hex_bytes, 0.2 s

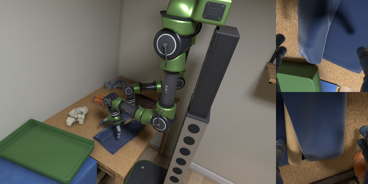R 17 896 1090, -25 96 15, -83 -29 48, 124, tips 0 -71 145, 12 70 147, -12 70 147. L -75 860 888, -24 96 13, 83 27 -48, 123, tips 0 71 146, 12 -69 146, -12 -70 146. Base. Camera 939, 7 52 85, 99 -13 0

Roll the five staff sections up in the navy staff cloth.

7907B07C780080080004A800800800800800800800800800800800800800800800048800800800800800800800800800800800800
